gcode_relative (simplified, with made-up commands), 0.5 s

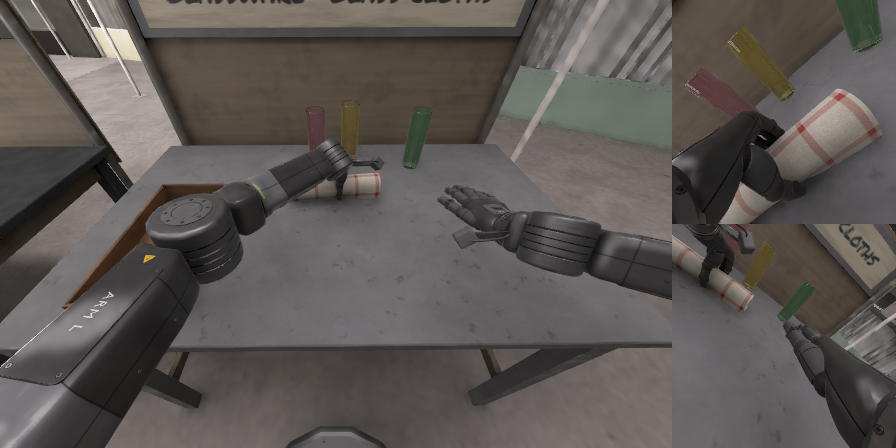R 527 -269 76, 31 0 -95, 95 0 31, 29, tips 56 104 74, 26 143 97, 5 153 102, -17 145 98, -40 123 85. L 769 -10 28, 21 0 -98, -98 2 -21, 55, tips 18 -2 124, 21 -73 125, 4 -71 125, -13 -69 122, -28 -67 109. Base. Head 0 36. Camera 160 -2 471, 71 0 -71, 0 -100 0

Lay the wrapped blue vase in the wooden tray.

T1 G91 G1 X0.0 Y0.0 Z0.0 A0.0 B0.0 C0.0 S29.1
T2 G91 G1 X-0.6 Y2.1 Z8.8 A0.0 B0.0 C0.0 S39.0
T2 M100 (thumb) 0.5 -4.2 -2.0
T2 M100 (index) 0.4 2.5 -1.2
T2 M100 (middle) -0.1 1.0 -0.1
